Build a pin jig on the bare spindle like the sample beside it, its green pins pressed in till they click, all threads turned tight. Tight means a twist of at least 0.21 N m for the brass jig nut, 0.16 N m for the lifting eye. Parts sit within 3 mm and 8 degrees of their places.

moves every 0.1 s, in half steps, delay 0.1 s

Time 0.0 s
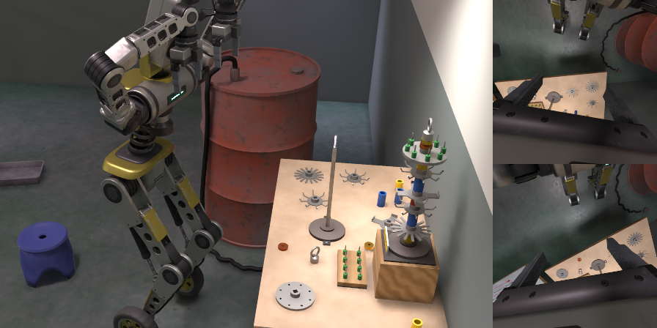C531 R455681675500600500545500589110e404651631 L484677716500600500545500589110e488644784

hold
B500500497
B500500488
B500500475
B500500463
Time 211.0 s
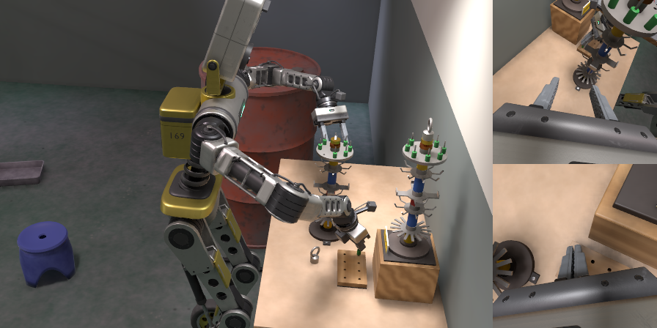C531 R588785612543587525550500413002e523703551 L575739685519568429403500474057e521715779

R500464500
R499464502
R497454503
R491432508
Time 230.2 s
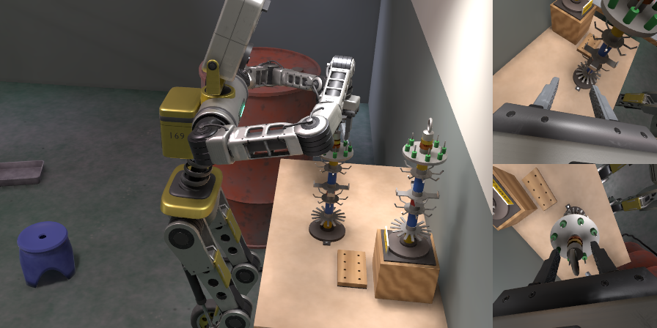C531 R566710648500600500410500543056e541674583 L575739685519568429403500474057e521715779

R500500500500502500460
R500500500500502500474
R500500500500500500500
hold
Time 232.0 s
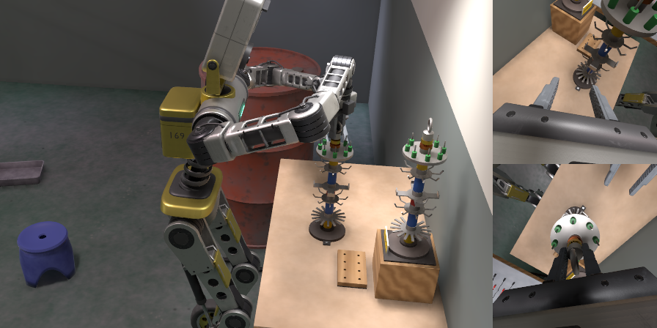C531 R566710648500600500578500563026e537664583 L575739685519568429403500474057e521715779

R501500498500610500500
R501500498500610500500
R499500498500610500500
R499500498500610500500e484472504
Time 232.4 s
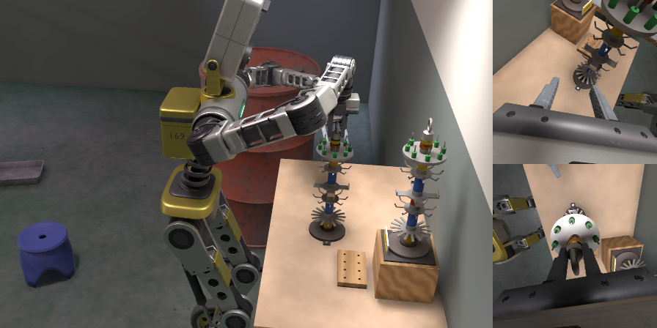C531 R566710648500600500599500484026e535659583 L575739685519568429403500474057e521715779

R499500498500610500500
R499500498500610500500
R499500498500610500500
R499500498500608500500
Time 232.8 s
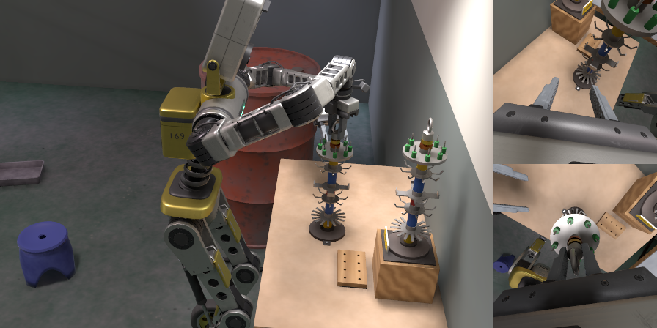C531 R567710648500600500554500416026e532654585 L575739685519568429403500474057e521715779

R499500498500608500500e482468513
R498500499500610500500
R498500499500610500500
R498500499500610500500
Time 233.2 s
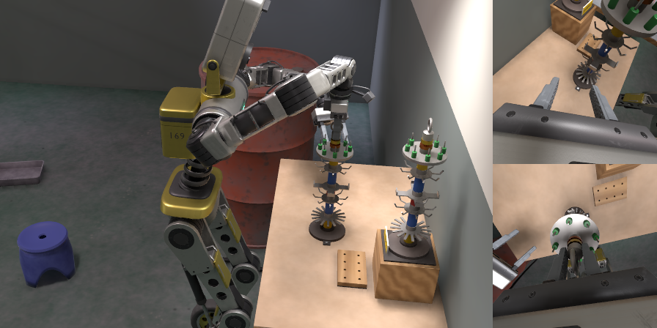C531 R567710648500600500474500403026e528648587 L575739685519568429403500474057e521715779

R498500499500610500500
R498500499500610500500e477468522
R498500499500608500500
R498500499500608500500
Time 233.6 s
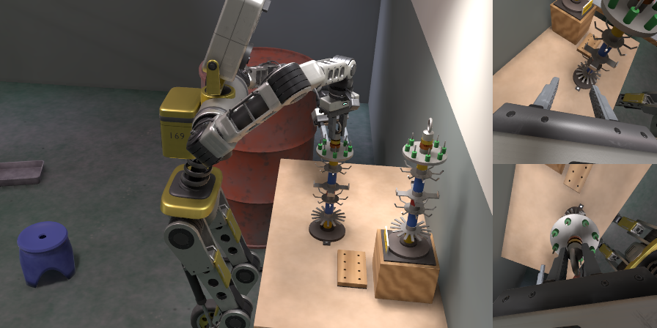C531 R566710648500600500411500455026e524641591 L575739685519568429403500474057e521715779

R498500499500610500500
R500500500500602500500
R500500500500564500500
hold
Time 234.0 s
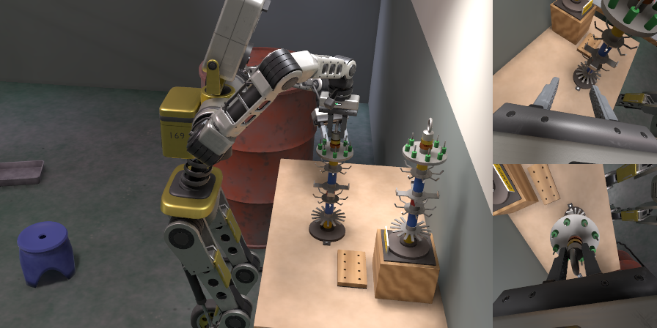C531 R566710648500600500406500534026e519636597 L575739685519568429403500474057e521715779

hold
hold
R500500500500500500530
hold
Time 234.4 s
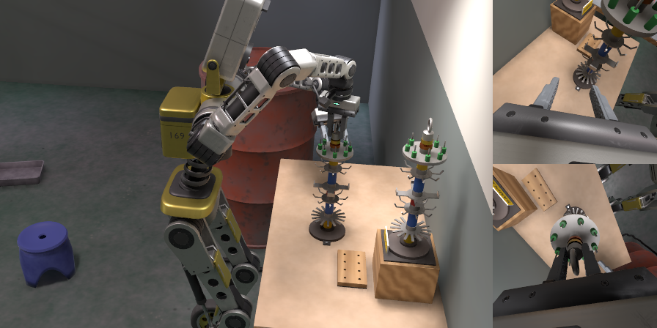C531 R566710648500600500410500543026e518635598 L575739685519568429403500474057e521715779

hold
hold
R500500500500474500500
R500500500500430500500
